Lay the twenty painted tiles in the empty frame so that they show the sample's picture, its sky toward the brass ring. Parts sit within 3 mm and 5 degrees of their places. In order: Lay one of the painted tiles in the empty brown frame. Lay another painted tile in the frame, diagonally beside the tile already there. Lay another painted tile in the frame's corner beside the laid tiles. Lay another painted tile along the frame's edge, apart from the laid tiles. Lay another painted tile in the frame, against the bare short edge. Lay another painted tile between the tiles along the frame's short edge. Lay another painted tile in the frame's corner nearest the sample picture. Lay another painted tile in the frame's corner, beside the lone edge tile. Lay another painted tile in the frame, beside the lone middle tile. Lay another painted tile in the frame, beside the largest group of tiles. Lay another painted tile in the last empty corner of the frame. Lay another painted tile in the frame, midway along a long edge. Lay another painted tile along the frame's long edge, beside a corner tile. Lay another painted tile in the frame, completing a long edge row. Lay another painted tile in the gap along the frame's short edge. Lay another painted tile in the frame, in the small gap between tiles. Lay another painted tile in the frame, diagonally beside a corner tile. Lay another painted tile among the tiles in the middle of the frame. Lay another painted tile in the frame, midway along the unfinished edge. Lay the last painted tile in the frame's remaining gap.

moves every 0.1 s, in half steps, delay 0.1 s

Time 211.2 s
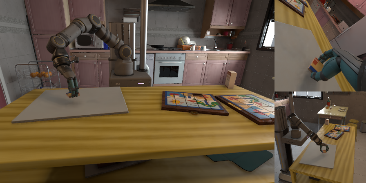C519 R442551398501600498560498420041t513512604i518566606m504566605e436475488

R644496515500524498500
R645500507498526498500
R646500493498526498500
R643500483500526498500
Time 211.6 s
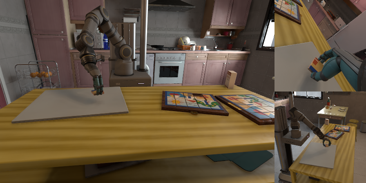C519 R468551399501600497545497411041t513512604i518566606m504566605e448465490

R644500475500524498500
R643500475498522500500
R641500483498522500500
R642498495498520500500e612492491
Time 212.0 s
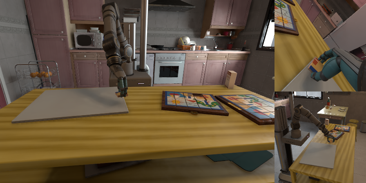C519 R491551396501600496534496406041t513512604i518566606m504566605e467461485

R641498509498520498500e611494504
R640498521498520498500e608498516
R637496534498520498500e604498526
R634496546498520500500e599502536
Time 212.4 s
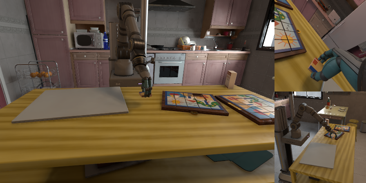C519 R516551399501600495522495403041t513512604i518566606m504566605e487461487

R631496556498522500500e592504547
R627498566498524500500e584508550
R628498570498526498500
R630498570498526498500
